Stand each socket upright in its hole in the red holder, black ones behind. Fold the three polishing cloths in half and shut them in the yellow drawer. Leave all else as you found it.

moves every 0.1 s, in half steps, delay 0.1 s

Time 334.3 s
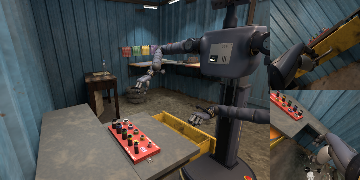C517 R508579494479597485421474445040t515519624i523574625m507574625r490540566l478539559e558513588 L574619436439571465561571536000t515462623i525452624m507453623r490457556l478459551e665584397

L446492472
L446492472
L447492469
L450492470
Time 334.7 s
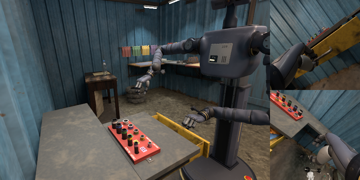C517 R508580494479597485421474445040t515519624i523574625m507574625r490540566l478539559e558513588 L563619430439571465561571535000t514462623i521452623m505453623r490457556l478459551e659583395

L452490472
L458490474
L463492479e473494490
L471492482t506468484i498512495m500506497
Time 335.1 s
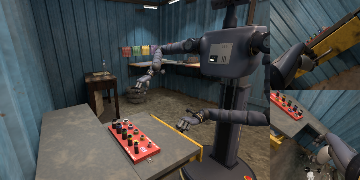C517 R508580494479597485421474445040t515519624i523574625m507574625r490540566l478539559e558513588 L553619424439571465561571535000t514462623i521452623m505453623r490457556l478459551e653582394

L477490487
L482490489
L485492492
L487492494
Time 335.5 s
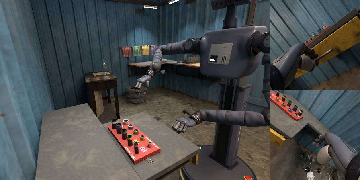C517 R508580493479597485421474445040t515519624i523574625m507574625r490540566l478539559e558513588 L547619421439571465561571536000t515462623i524452624m505453623r490457556l478459551e650581393

L490492495
L490492495
L490492495i495513493
L490492495
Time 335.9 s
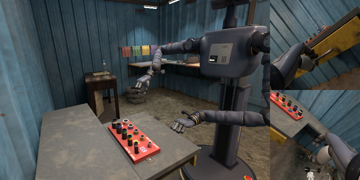C517 R508580493479597485421474445040t515519624i523574625m507574625r490540566l478539559e558513588 L545619420439571465561571536000t515462623i524452624m505453623r490457556l478459551e648581393

L492492496
hold
hold
hold
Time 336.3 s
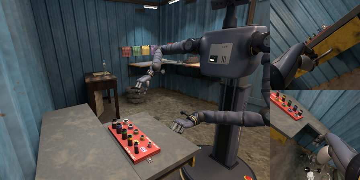C517 R508580494479597485421474445040t515519624i523574625m507574625r490540566l478539559e558513588 L543619419439571465561571536000t515462623i523452624m505453623r490457556l478459551e647581393

L498492501
L497492499
L495492497
L495492497t504468483i496512493m500504497
L496492499
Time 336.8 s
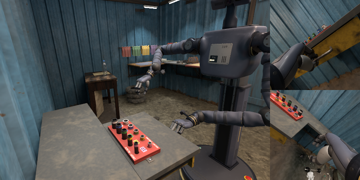C517 R508580494479597485421474445040t515519624i523574625m507574625r490540566l478539559e558513588 L542619418439571465561571536000t515462623i523452624m505453623r490457556l478459551e647581393

L497492499
hold
L498490501t505468483i494510495m500508494
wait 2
Lt502482493i496506497m500504498
L501490502t499500500i500500499m500500501
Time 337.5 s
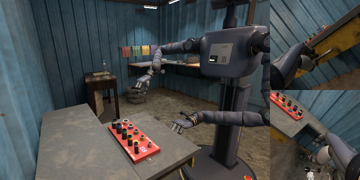C517 R508580493479597485421474445040t515519624i523574625m507574625r490540566l478539559e558513588 L542619418439571465561571536000t515462623i525453623m505455621r490457556l478459551e646581393

L503490503t500501500i501499500m500498501
Lt500501499i502497500m500496500
L506498504t501499498i501496500m500496499
L508500504t501503499i503489501m500488501r500501502l500501501
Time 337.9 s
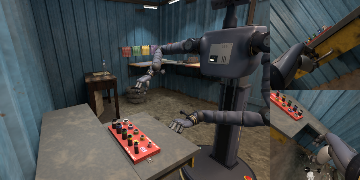C517 R508580494479597485421474445040t515519624i523574625m507574625r490540566l478539559e558513588 L542618418438570465561571535002t514469624i526452623m504452622r490457556l478459551e646580393

L508500504t501507500i501485502m501484502r501503503l501503503
L507500502t501509501i499486502m501485503r500501505l501502505
L504502501t500505501r500501503l501501503
Lt500499501i497496501m501496501r500499505l500500502
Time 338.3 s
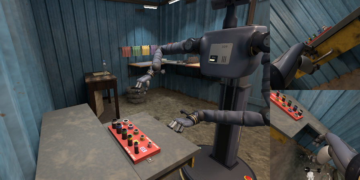C517 R508580494479597485421474445040t515519624i523574625m507574625r490540566l478539559e558513588 L543617419438571465561571535026t515476624i527436625m505435625r490459560l479461555e647581393

Li498498500r500501505l500499503
Lt500497500i498498500r500501505
Li499499500l500499503
Ll500500502
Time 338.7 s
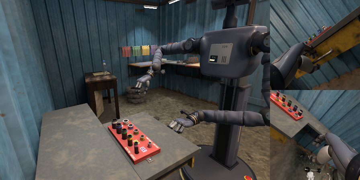C517 R508580494479597485421474445040t515519624i523574625m507574625r490540566l478539559e558513588 L543618419439571465561571535026t515474625i524433625m506433625r490460565l478460558e647581393

Rt500496500i500505500m500505500
Rt500488500i500513500m500513500 L503496501l501501501
Rt500482500i500518500m500518500 L508492504
Ri500514500 L513484508
L518478511e508498493
